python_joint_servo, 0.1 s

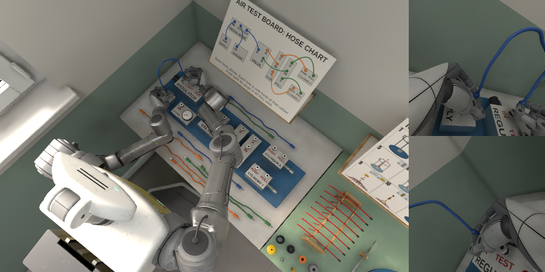R joints 64 -4 -108 38 68 25 102, 658 288 820, -30 92 -27, 95 29 -8, 0, tips 18 40 121, 19 62 124, 7 49 68, -11 47 60. L joints -4 14 -27 100 -52 -72 151, 561 313 800, 85 1 -52, 3 -100 2, 0, tips 18 -41 120, 19 -61 122, 7 -48 68, -11 -47 60. Torso joints 756. Base. Camera 182 -265 2036, 22 23 -95, 56 -83 -7
right.servo_j([1.125, -0.063, -1.884, 0.670, 1.185, 0.438, 1.774])
right.gripper.move(0.000)
right.move_thumb(0.018, 0.040, 0.121)
right.move_index(0.019, 0.062, 0.124)
right.move_middle(0.007, 0.049, 0.068)
right.move_ring(-0.011, 0.047, 0.060)
left.servo_j([-0.070, 0.245, -0.464, 1.746, -0.912, -1.252, 2.643])
left.gripper.move(0.000)
left.move_thumb(0.018, -0.041, 0.120)
left.move_index(0.019, -0.061, 0.122)
left.move_middle(0.007, -0.048, 0.068)
left.move_ring(-0.011, -0.047, 0.060)
torso.move(0.756)
base.move(0.000, 0.000, 0.000)

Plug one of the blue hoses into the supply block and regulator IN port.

right.servo_j([1.120, -0.076, -1.909, 0.641, 1.183, 0.454, 1.798])
right.move_thumb(0.018, 0.066, 0.107)
right.move_index(0.024, 0.039, 0.110)
right.move_middle(0.007, 0.048, 0.068)
left.servo_j([-0.068, 0.244, -0.464, 1.737, -0.909, -1.249, 2.646])
left.gripper.move(0.001)
left.move_thumb(0.019, -0.065, 0.110)
left.move_index(0.024, -0.038, 0.107)
left.move_ring(-0.011, -0.046, 0.060)
torso.move(0.755)
